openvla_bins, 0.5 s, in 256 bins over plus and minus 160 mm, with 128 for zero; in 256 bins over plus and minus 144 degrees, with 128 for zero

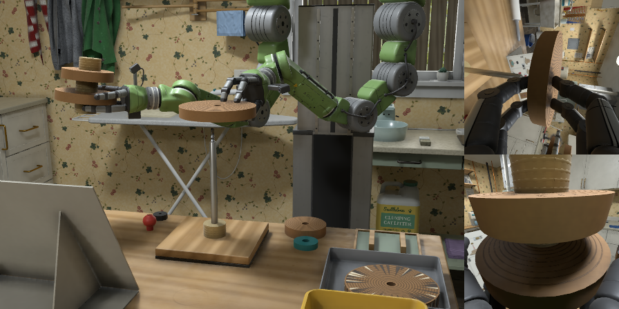R -365 -139 1411, -93 6 -36, -37 -22 90, 126, tips 18 -99 131, 18 103 128, -18 33 150, -18 -31 150. L 1 -113 1327, -49 48 -72, -17 -87 -47, 19, tips 18 19 146, 18 -16 144, -18 -16 145, -18 19 146. Base. Camera 1391, -2 -97 -24

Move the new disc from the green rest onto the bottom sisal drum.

128 128 128 128 128 128 255 128 128 128 128 128 128 128 128 128 128 128 128 120 128 128 128 129 128 10 128 128 128 128 128 128 128 128 128 128 128 128 128 128 128
